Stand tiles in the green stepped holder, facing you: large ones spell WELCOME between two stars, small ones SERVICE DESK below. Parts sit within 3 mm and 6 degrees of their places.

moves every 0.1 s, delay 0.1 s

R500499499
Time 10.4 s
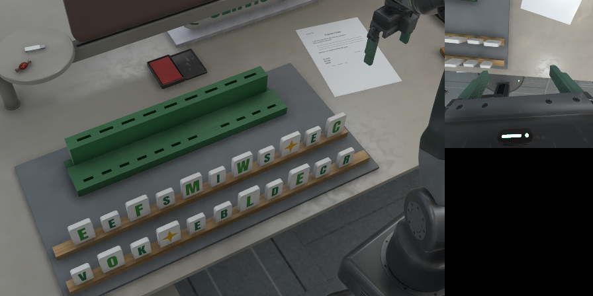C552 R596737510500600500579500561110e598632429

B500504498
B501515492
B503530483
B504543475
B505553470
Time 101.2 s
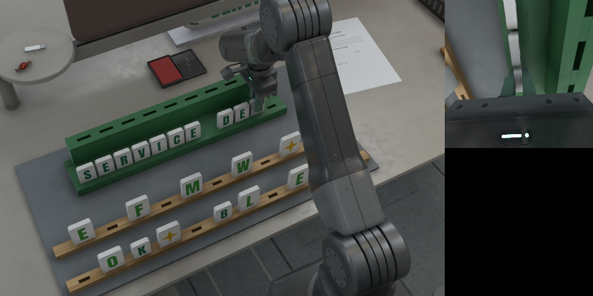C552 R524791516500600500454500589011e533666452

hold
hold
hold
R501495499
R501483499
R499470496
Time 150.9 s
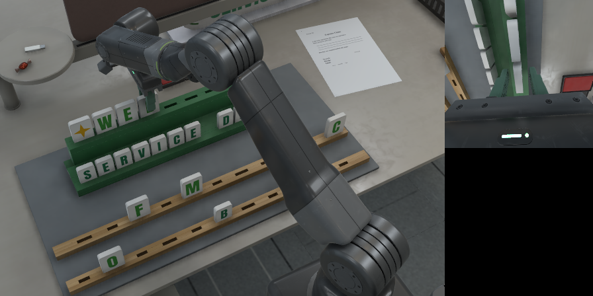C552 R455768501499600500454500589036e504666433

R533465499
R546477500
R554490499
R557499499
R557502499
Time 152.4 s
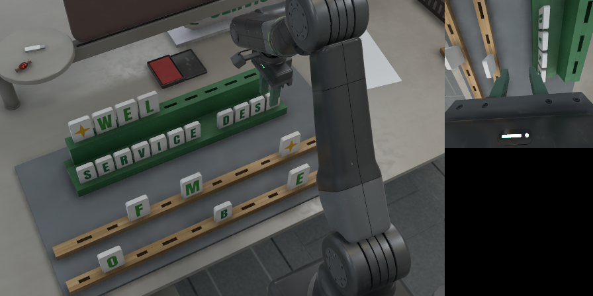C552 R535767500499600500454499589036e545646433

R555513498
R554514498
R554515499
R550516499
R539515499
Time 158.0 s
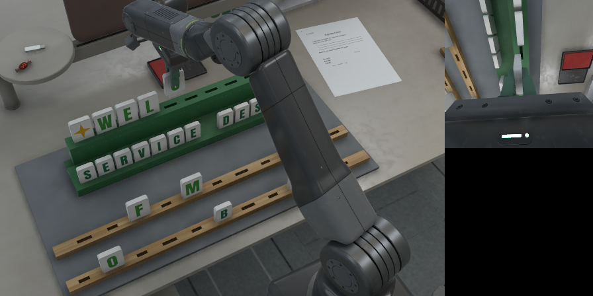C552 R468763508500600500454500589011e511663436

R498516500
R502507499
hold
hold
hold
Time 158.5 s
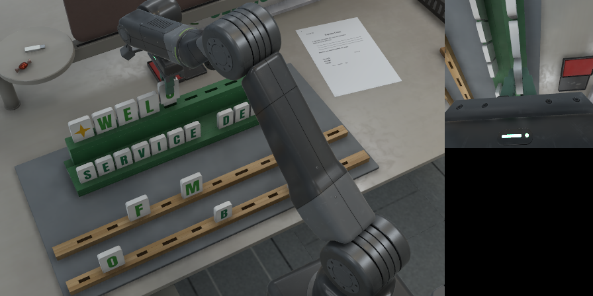C552 R468767508500600500454500589011e510665437

hold
hold
R502499500
hold
R502499500
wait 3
R501501499
R501503498
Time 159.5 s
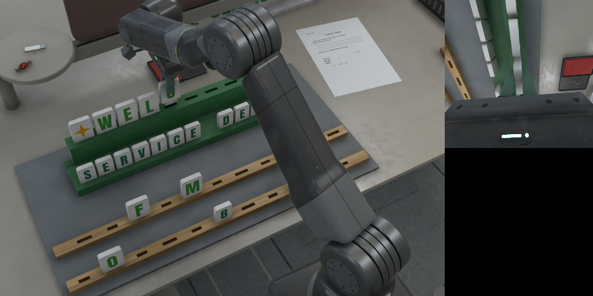C552 R468767508500600500454500589011e510665437

R500505499
R500505499
R501505500
R501505499
R501505499
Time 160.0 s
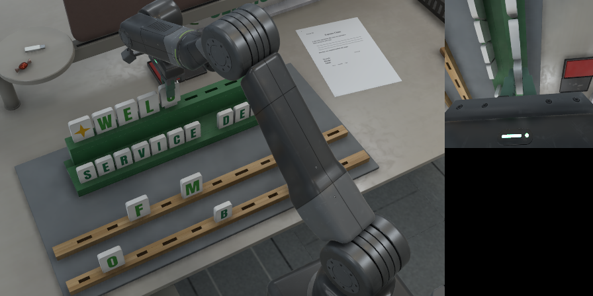C552 R468770508500600500454500589011e509666438

R501505499
R501505500
R501503500
R501501500
hold
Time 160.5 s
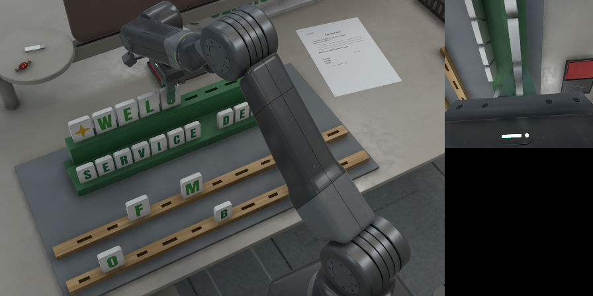C552 R468772508499600500454500589011e509667439

hold
R501500500500500500525
hold
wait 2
R501499499
hold
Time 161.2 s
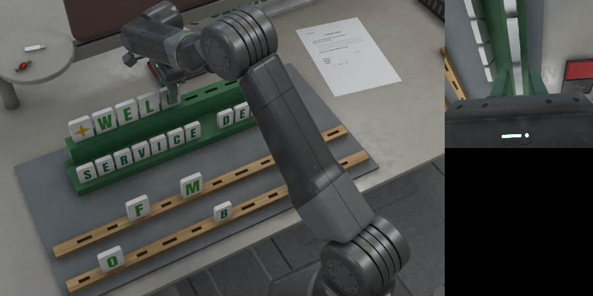C552 R468773508500600500454500589036e509667439

R500495499
R500483500
R500470497
R499461487
R495461476
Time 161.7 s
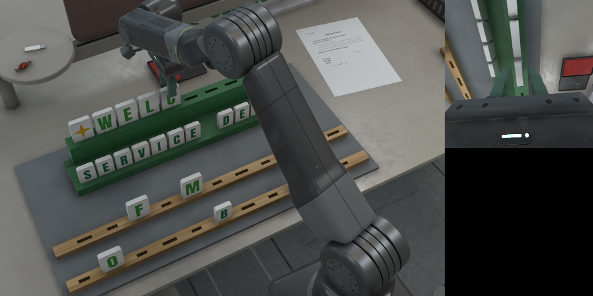C552 R468762506499600500454500589036e511662435

R491472463
R489486453
R488496449
R488502449
R489506449
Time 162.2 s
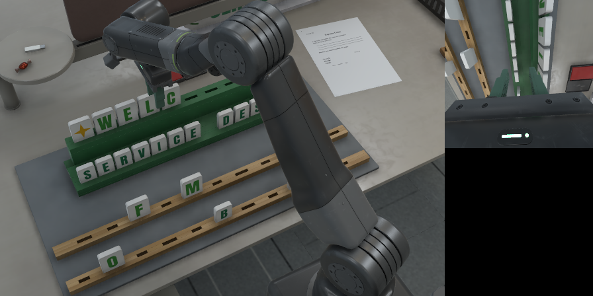C552 R461755483500600500454500589036e512651419

R489508449
R488509450
R488511450
R489513450
R489513450
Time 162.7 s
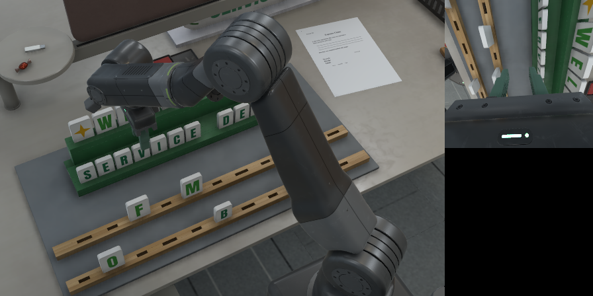C552 R454761456500600500454500589036e510647406

R489513451
R489513451
R489514451
R489514451500500500500
R490515451
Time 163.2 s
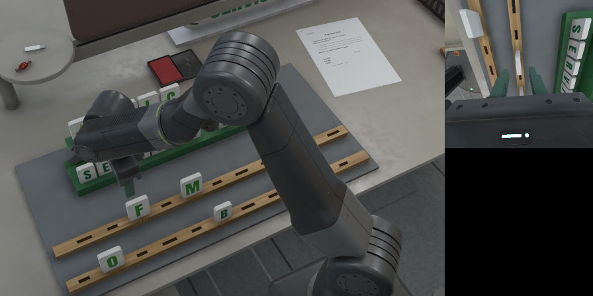C552 R448769430500600500454500589036e506647394

R489515451
R489516452
R490517455
R493516465
R495513477
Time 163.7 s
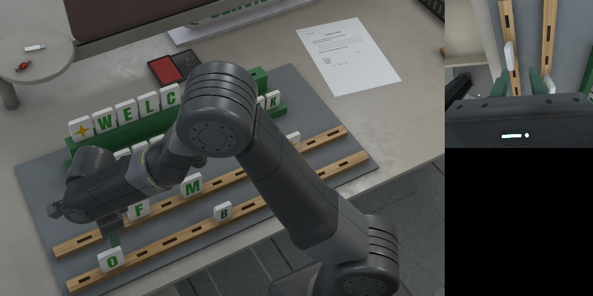C552 R442778406500600500454500589036e499650383

R498507489
R500502497
hold
hold
hold
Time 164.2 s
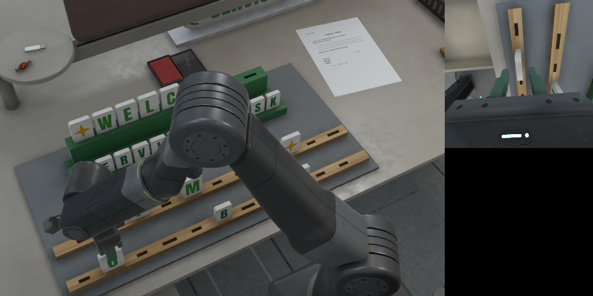C552 R441780403500600500454500589036e498651382

R501501500
R501512500
R501523500
R500524500
R501518500
R501510500
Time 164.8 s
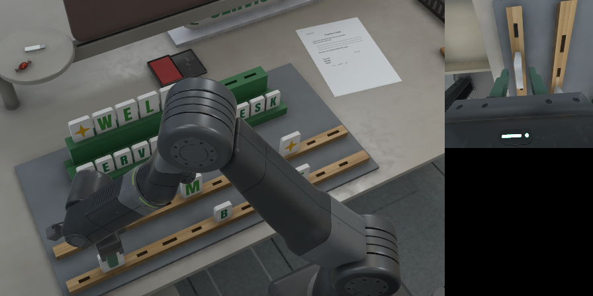C552 R441788403500600500454500589036e492656383

hold
hold
hold
R501499500500500500464
hold
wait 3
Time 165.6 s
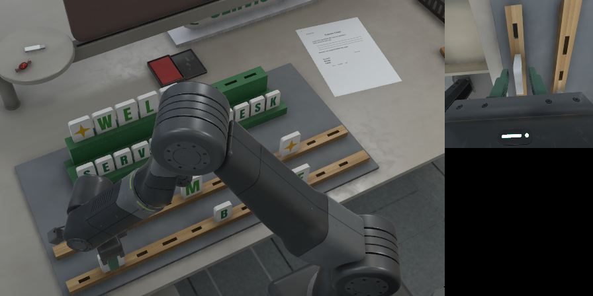C552 R441790404500600500454500589023e491656383

hold
hold
hold
R501491500
R501478500
R505466507
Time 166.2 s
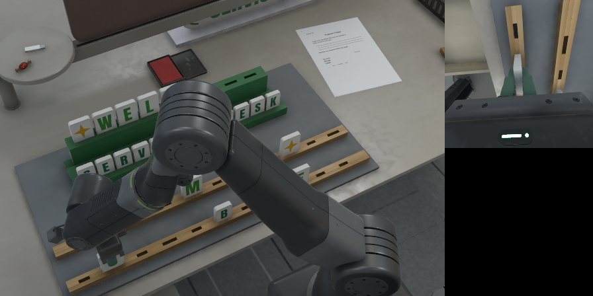C552 R441786404500600500454500589011e494654382

R510460519
R515463533
R519471542
R522478547
R523481549
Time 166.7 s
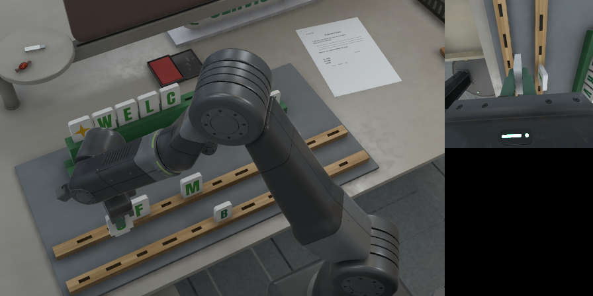C552 R449769421500600500454500589011e507645390

R523482549
R523482549
R523481549
R523481549
R523482548
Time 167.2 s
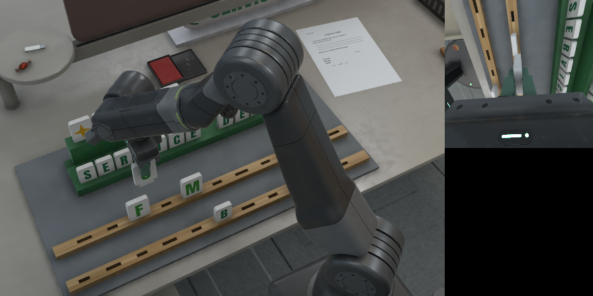C552 R461759447500600500454500589011e516642401

R523482548
R523482548
R523482548
R523482549
R522481549
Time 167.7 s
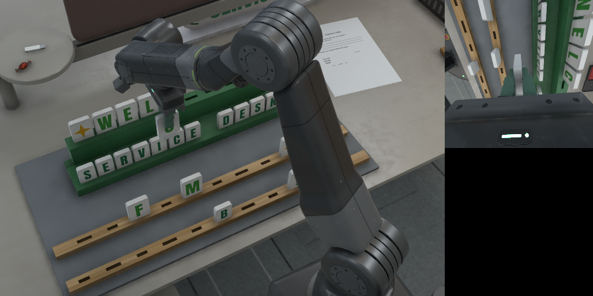C552 R473750473500600500454500589011e522643412

R522481548
R523481548
R522485548
R520491550
R512506546
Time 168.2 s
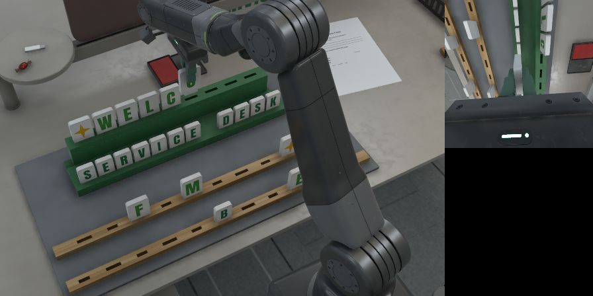C552 R484742500500600500454500589011e525647425

R502526539
R493542530
R487549521
R488544512
R494532504
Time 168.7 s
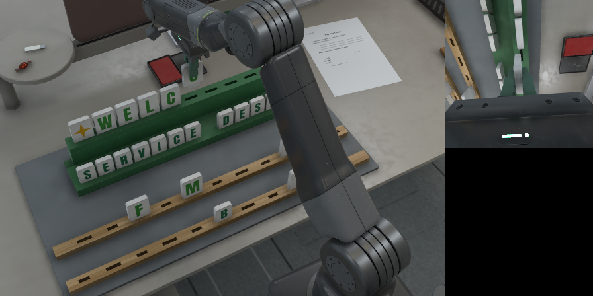C552 R481762515500600500454501589011e517662440

R499517500
R501506498
hold
hold
hold
R500501499
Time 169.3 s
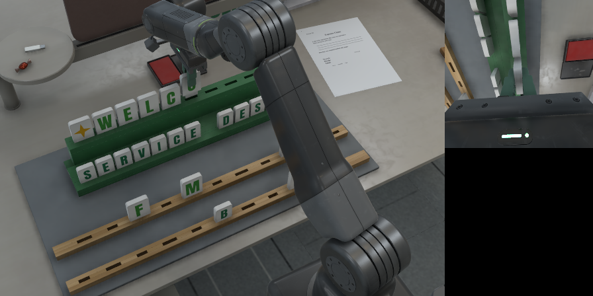C552 R481767515500600500454500589011e516664441

R500503499
R501504499
R501504499
R501504499
R501505499
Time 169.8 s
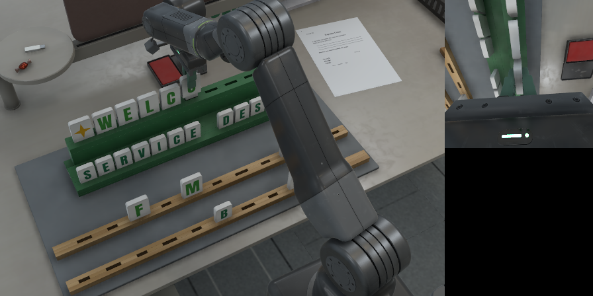C552 R481769515500600500454500589011e515665442

R501505499
R500505500
R500505500
R501504500
R501502499
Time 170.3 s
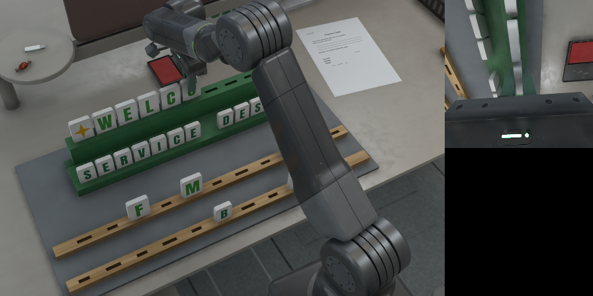C552 R481772515500600500454500589011e515666442

hold
hold
R501501499500500500525
hold
hold
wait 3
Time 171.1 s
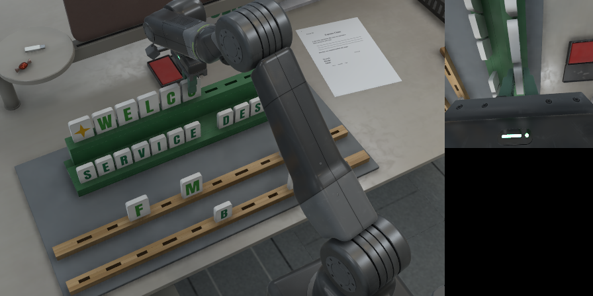C552 R481773515500600500454500589035e515666442

R500495499
R500482499
R501469497
R501462487
R502465474
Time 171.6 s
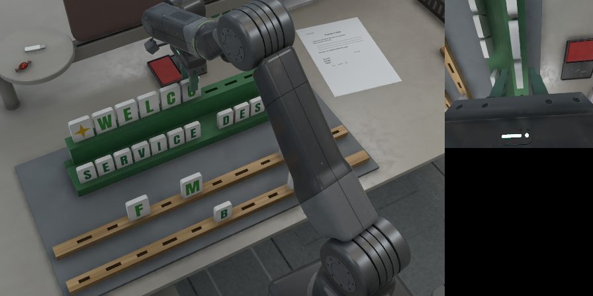C552 R481764514500600500454500589036e517661438

R502479460
R503496451
R502509448
R503514449
R503518450
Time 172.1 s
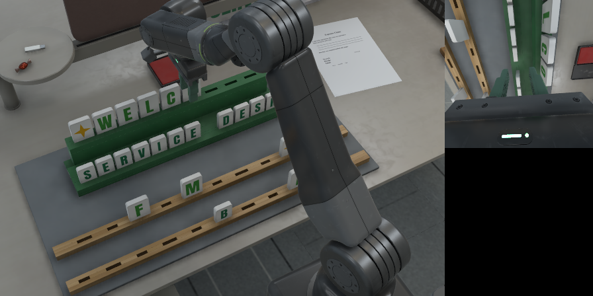C552 R481760491500600501454499589036e520648423

R503520451
R502521451499500500500
R503521451
R503523452
R503523456
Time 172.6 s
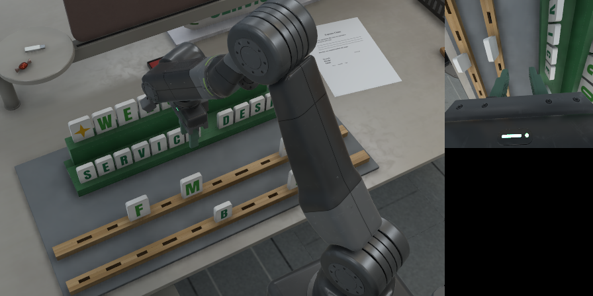C552 R482771465500600500454500589036e519645413

R502521466
R502517478
R501509490
hold
hold
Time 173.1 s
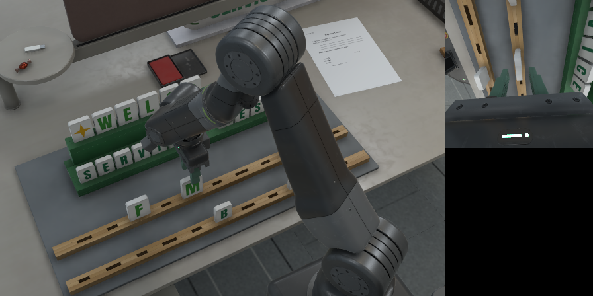C552 R483780452500600500454500589036e515645410

R501501500
R501512500
R501523499
R501525499
R501519500
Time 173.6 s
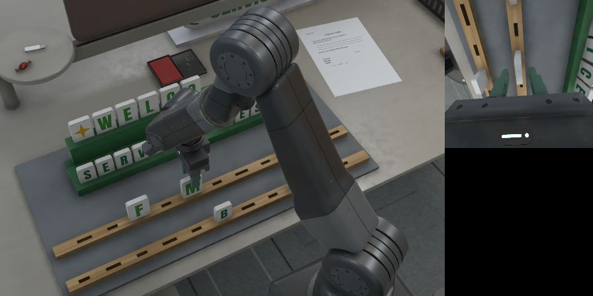C552 R483786452500600500454500589036e511649413

R501509500
hold
R501499499
hold
R501499500500500501464
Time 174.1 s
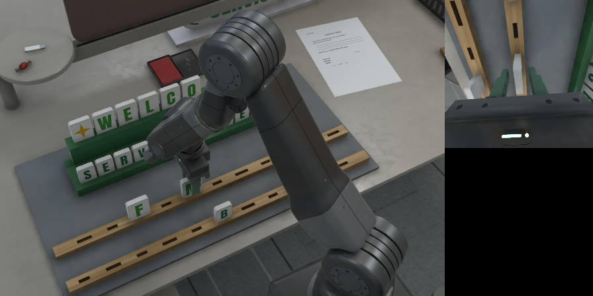C552 R483790452500600500454500589036e509651414

hold
R501499499
hold
hold
hold
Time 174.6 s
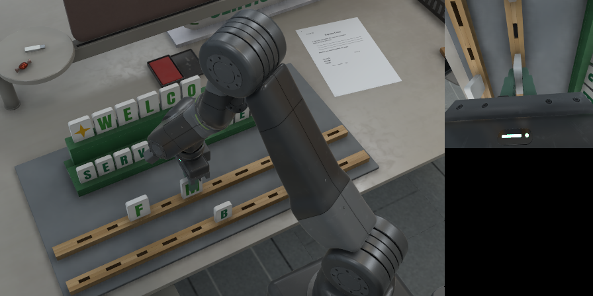C552 R483790452499600500454500589011e509651414

R501497500
R501485500
R501471502
R504460511
R508457523
R512462535
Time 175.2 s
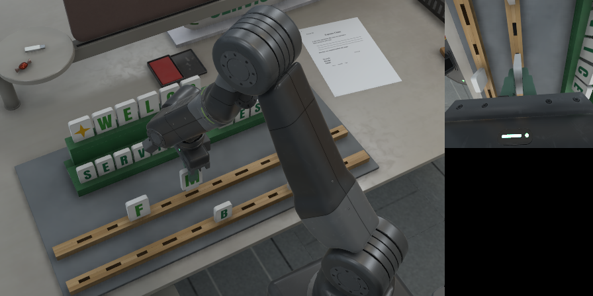C552 R484777455499600500454500589011e519644411

R514468543
R514472547
R515473547
R515474546
R515473546
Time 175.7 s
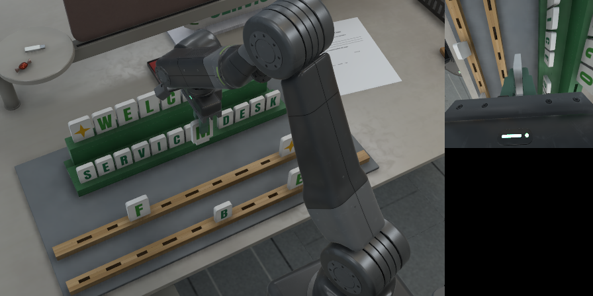C552 R491761479499600499454500589011e527643418

R514473547
R514474547
R514476547
R512481547
R504500545
